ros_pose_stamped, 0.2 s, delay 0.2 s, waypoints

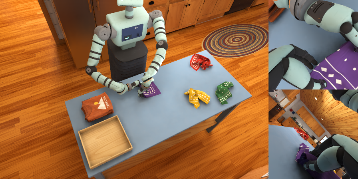R 414 -64 866, -1 64 -77, 0 77 64, 0, tips 13 31 106, 20 43 106, 5 43 106. L 510 -78 885, -1 47 -88, -1 88 47, 36, tips 13 -15 105, 17 -64 106, 3 -64 105. Base. Camera 1184 -519 2098, -50 26 -82, 42 91 3
right_pose: {position: {x: 0.4138, y: -0.0643, z: 0.8661}, orientation: {x: 0.003, y: -0.940, z: -0.341, w: 0.002}}
right_gripper: {position: 0.0000}
right_thumb: {thumb_x: 0.0132, thumb_y: 0.0310, thumb_z: 0.1056}
right_index: {index_x: 0.0199, index_y: 0.0435, index_z: 0.1060}
right_middle: {middle_x: 0.0054, middle_y: 0.0433, middle_z: 0.1061}
left_pose: {position: {x: 0.5101, y: -0.0783, z: 0.8852}, orientation: {x: 0.006, y: -0.970, z: -0.243, w: 0.005}}
left_gripper: {position: 0.0362}
left_thumb: {thumb_x: 0.0127, thumb_y: -0.0149, thumb_z: 0.1047}
left_index: {index_x: 0.0174, index_y: -0.0637, index_z: 0.1056}
left_middle: {middle_x: 0.0032, middle_y: -0.0637, middle_z: 0.1052}
base: {forward: 0.0000, left: 0.0000, turn_left: 0.000}

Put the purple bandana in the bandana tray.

right_pose: {position: {x: 0.4137, y: -0.0643, z: 0.8659}, orientation: {x: 0.003, y: -0.940, z: -0.340, w: 0.002}}
right_thumb: {thumb_x: 0.0153, thumb_y: 0.0547, thumb_z: 0.0956}
right_index: {index_x: 0.0155, index_y: 0.0274, index_z: 0.0982}
right_middle: {middle_x: 0.0042, middle_y: 0.0347, middle_z: 0.1019}
left_pose: {position: {x: 0.5101, y: -0.0779, z: 0.8802}, orientation: {x: 0.006, y: -0.966, z: -0.257, w: 0.004}}
left_gripper: {position: 0.0361}
left_thumb: {thumb_x: 0.0128, thumb_y: -0.0145, thumb_z: 0.1046}
left_index: {index_x: 0.0174, index_y: -0.0643, index_z: 0.1051}
left_middle: {middle_x: 0.0032, middle_y: -0.0644, middle_z: 0.1054}
base: {forward: 0.0000, left: -0.0008, turn_left: 0.000}
